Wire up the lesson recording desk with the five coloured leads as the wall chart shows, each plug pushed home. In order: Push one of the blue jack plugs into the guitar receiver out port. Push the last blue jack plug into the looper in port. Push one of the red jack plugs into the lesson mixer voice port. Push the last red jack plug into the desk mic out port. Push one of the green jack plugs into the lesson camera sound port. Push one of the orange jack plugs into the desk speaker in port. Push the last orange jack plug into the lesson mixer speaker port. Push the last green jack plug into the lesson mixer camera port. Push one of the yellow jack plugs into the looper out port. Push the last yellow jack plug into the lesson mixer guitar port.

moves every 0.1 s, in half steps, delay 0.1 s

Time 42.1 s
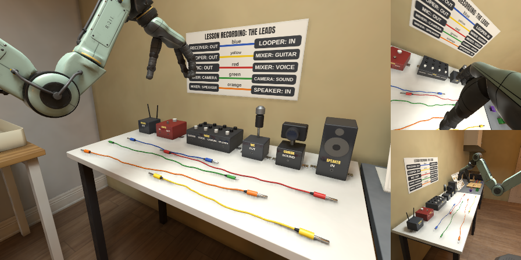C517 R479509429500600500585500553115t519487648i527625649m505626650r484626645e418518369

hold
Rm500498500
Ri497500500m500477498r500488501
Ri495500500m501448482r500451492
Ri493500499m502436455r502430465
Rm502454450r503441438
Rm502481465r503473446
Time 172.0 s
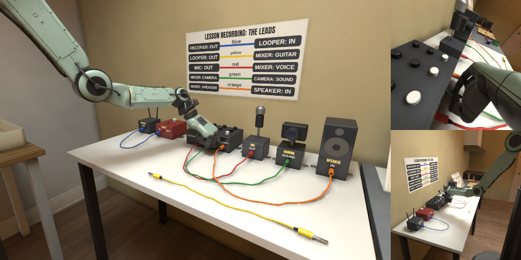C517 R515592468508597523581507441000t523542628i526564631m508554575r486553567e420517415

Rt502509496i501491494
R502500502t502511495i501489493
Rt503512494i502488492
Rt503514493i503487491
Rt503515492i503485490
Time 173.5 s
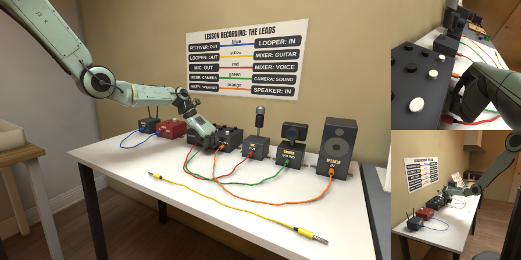C517 R515592469511597522572507431000t522542629i525564632m508554576r486552567e422514419

R512500510500502500500
R512498512
R512498512
R514498515
R515498517
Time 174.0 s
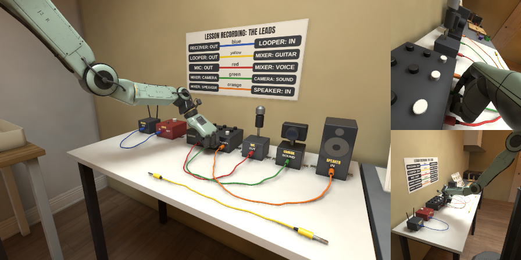C517 R516592470511597521571507430000t520542628i525564632m508554576r486552567e424512421

R515498517
R513498517t505520490
hold
hold
hold
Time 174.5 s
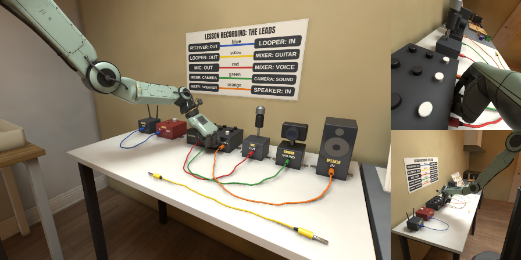C517 R517592471511597522571507430000t518542628i525564632m508554576r486552567e425511422

hold
R504498503t503510495i502490494
R500498498t500500499i500499500
R498500498t500499500i500501500
R498498498
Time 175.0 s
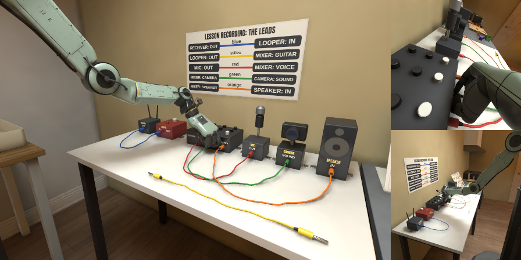C517 R517591471512597522571507430000t518541628i525565632m508554576r486552567e424512421

R497488495t500499500i500501500
R493476493t500498500i500501500
R487464483500496500500t500495500i499505499m500500501r500500501
R478458472500488500500t502492501i499511499m500499506r500498505
R470470460500480498500t503490502i499512499m500498509r500497508
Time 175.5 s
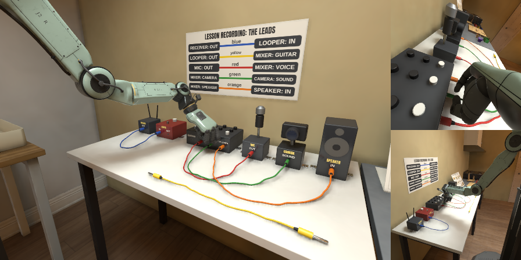C517 R514584468511597522574507433007t519536628i524571631m508554578r486551569e419517415

R462488451503472496500t503490501i499512499m500498509r500497508
R457496446503468494500t502493499i499509499m500500507r500499506
R455498445503466494500t501497499i499505500r500500504
R455500445505466497500t500500499
R457502446505466497500t500502500m500500501
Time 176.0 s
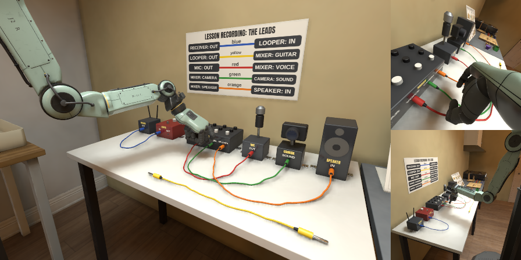C517 R502582454507596528591506458023t522527629i523584630m508553588r486548579e400528395

R457502446505466497500r500500501
R456504448505466497500m500500501
R456504448505466497500
R456506448504466499500
R456506448506468499500
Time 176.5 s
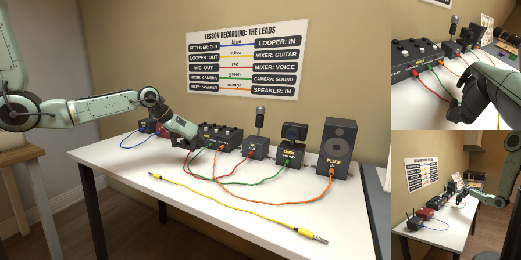C517 R490582439499595533599504490021t522529629i522584631m508553590r486548580e382530382

R459508446506468499500
R459510446504466499500
R458510448504466499500
R456512450506466499500
R458514450506466499500
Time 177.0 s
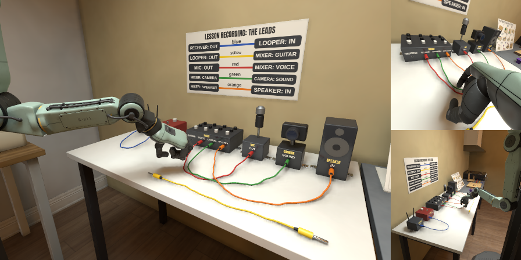C517 R477585425490593536597502523021t522529629i522584631m508553590r486548580e370529380

R460514448504466501500
R458516450504466503500
R463516455504470503500
R468514462504474503500
R476510472502480502500
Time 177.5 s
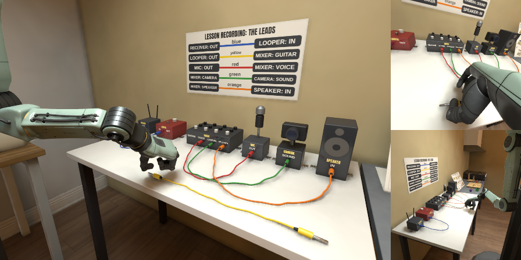C517 R466588412479591536587500550021t522529629i522584631m508553590r486548580e369529383

R485506481500488502500
R492504490500492502500
hold
hold
hold
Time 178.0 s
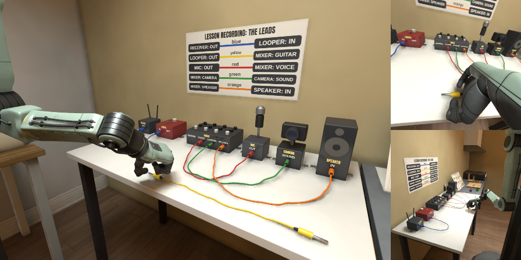C517 R464589409476591535583500555021t522529629i522584631m508553590r486548580e371530384

hold
R508508503500498500500t500502500i500497500
R515516509500496500500t500505500i500495500
R518526511500494500500
R518534511500492500500i500495500
R513530506i500495500
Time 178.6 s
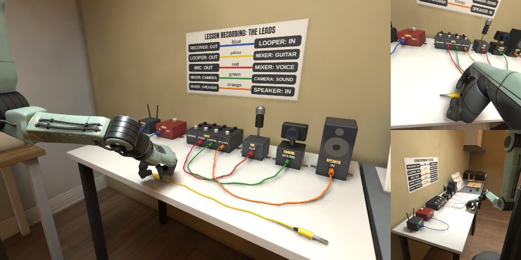C517 R467594411475590534581500559014t522533629i523580631m508553590r486548580e377530382

R504522501t500501500i501495500
R500512500t500502500i501495500
Rt500503500i500495500
Rt500504500i500495500
Rt500504500i501495500
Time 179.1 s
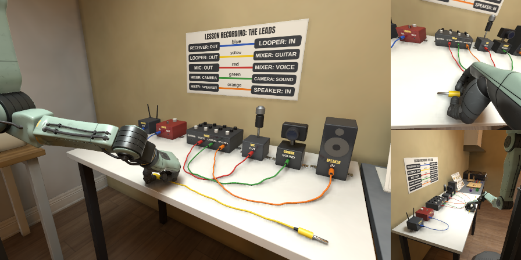C517 R468598411474590534580500560009t522535629i524573631m508553590r486548580e378530382

Rt500504500i501495500
Rt500499500i500499499
Rt500505498i501495497m500500498r500500498
R498500502t501510495i502489493m500499496r500500496
R498488500t501515493i503486492
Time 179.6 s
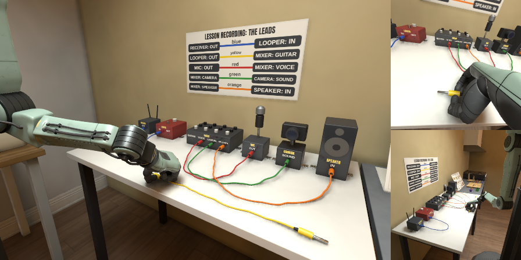C517 R468598411474590534580500559003t523538628i525568630m508553588r486548579e378530382

R500470502t501510496i502491496m500500496r500500496
R500452510498504500500t500507497i500494498m500500496r500500497
R498444522498510500500m500500496r500500497
R496456544498522502500m500500496r500501497
R497474562497530506500t501509496i501492496m500500496r500501497
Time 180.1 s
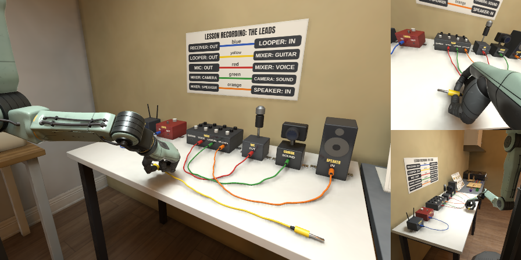C517 R468587415477591534584501554002t522539628i525567630m508552582r486548573e372530382

R496486570497532504500t501511495i501491495m500500496r500501497
R494490570498532502500t502513494i502489494r500501497
R490492567497530504500t502515493i502488493m500501498
R491494563497528504500i502487493r500501498
R491496563498528502500m500502498r500502499
